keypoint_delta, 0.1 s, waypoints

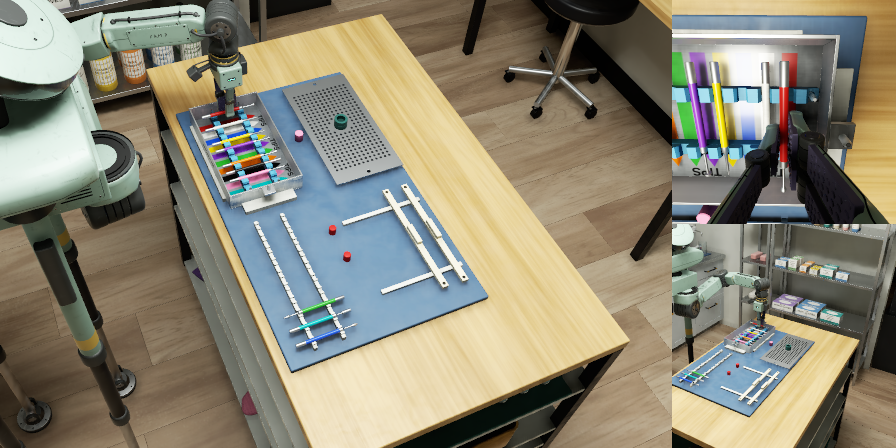R -179 1222 1276, 0 100 -1, -42 1 91, 6. Base. Camera 1289, 5 79 61, 100 -6 0

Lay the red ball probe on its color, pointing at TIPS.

R499524503497500508502500497 B500500500
